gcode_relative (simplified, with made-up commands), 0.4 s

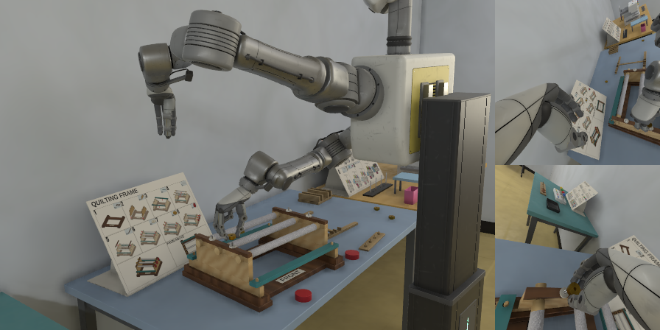R 444 286 199, 0 0 -100, 51 86 0, 19, tips 15 32 134, 26 68 136, 7 66 135, -11 47 60. L 534 429 530, 0 0 -100, -76 64 0, 28, tips 15 -28 134, 25 -73 135, 7 -73 135, -11 -73 131. Base. Camera -598 1245 739, 69 -69 -22, -71 -70 -3

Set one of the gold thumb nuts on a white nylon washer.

T1 G91 G1 X-4.7 Y2.4 Z-9.4 A0.0 B0.0 C0.0 S4.3
